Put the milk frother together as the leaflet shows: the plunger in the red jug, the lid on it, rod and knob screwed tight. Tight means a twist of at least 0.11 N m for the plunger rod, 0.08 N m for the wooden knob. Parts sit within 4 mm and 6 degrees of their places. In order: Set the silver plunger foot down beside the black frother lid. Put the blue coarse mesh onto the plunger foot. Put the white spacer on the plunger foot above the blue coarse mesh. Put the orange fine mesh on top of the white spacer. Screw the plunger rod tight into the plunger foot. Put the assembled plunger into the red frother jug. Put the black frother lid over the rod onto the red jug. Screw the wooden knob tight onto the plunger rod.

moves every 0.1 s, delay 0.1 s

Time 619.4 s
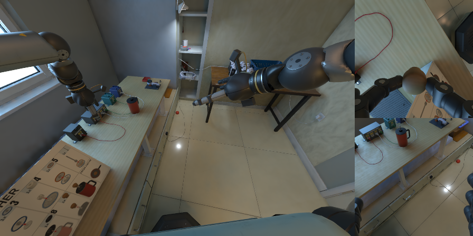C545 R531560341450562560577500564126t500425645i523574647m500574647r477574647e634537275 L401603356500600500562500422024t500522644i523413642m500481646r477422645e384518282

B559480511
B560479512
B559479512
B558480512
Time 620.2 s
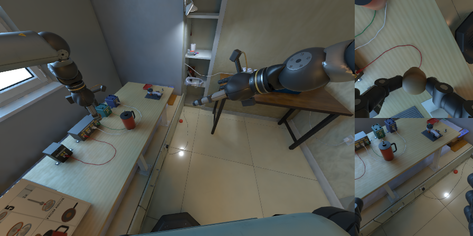C545 R531560341450562560577500564126t500425645i523574647m500574647r477574647e634537274 L401603355500600500562500422024t500522644i523413642m500481646r477422645e384518281

B553482510
B550482510
R499498497 B548483509
B546484509
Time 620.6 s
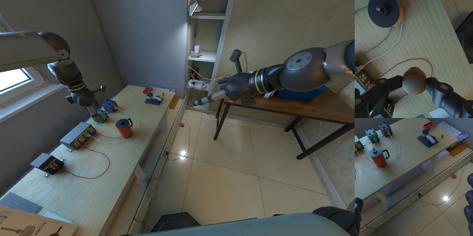C546 R531561341450562560577500564126t500425645i523574647m500574647r477574647e634537274 L401603355500600500562500422024t500522644i523413642m500481646r477422645e384517281

B542485508
B538486508
B535488507
B532489506
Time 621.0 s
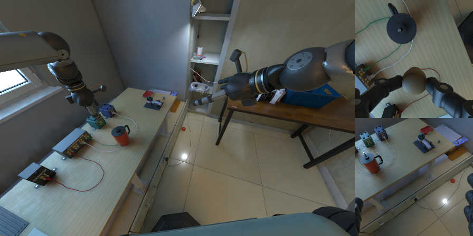C546 R531561341450562560577500564126t500425645i523574647m500574647r477574647e634536275 L401603355500600500562500422024t500522644i523413642m500481646r477422645e384517281

B528490505
B524492505
B519493504
B515494503
